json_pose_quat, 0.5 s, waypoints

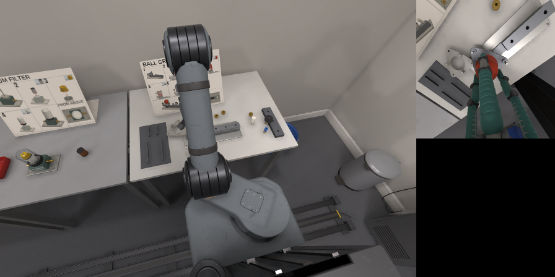R 526 94 119, 20 -6 -98, 0 -100 6, 55. Camera 7 153 842, 51 -12 -85, -23 -97 0
{"arm": {"position": [0.526, 0.094, 0.119], "rotation": [0.029, 0.995, 0.001, 0.098], "gripper": 0.055}}

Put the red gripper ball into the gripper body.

{"arm": {"position": [0.526, 0.094, 0.116], "rotation": [0.028, 0.995, 0.001, 0.095], "gripper": 0.051}}
